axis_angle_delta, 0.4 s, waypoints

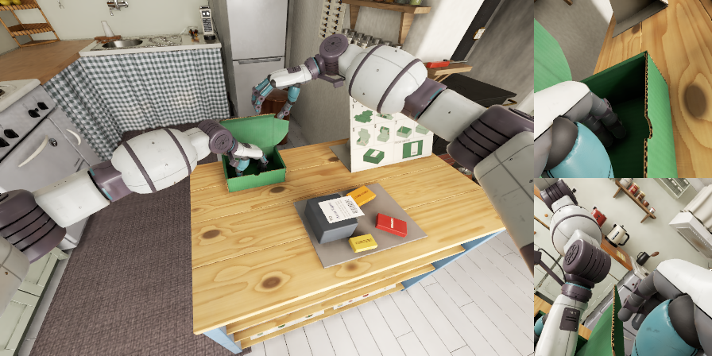R 842 -170 258, 12 41 -90, 0 91 41, 68, tips 21 12 154, 30 100 155, 6 100 155. L 794 -85 22, 6 2 -100, -46 89 -1, 84, tips 20 -5 153, 30 -109 154, 6 -109 154. Base. Head -13 45. Camera 218 -17 575, 69 -16 -71, -22 -97 0

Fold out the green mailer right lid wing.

right position: 2.2 -7.2 -1.7; rotation: 0.43 0.28 -0.86 16.9; gripper: 5.5; thumb: 0.0 0.4 0.0; index: 0.0 -0.3 0.0; middle: 0.0 -0.4 0.0
left position: 0.0 0.0 -1.4; rotation: -0.93 -0.33 -0.18 0.6; gripper: 8.2; thumb: 0.2 -0.2 0.0; index: 0.0 0.0 0.0; middle: 0.0 0.0 0.0
base: 0.0 0.0 0.0
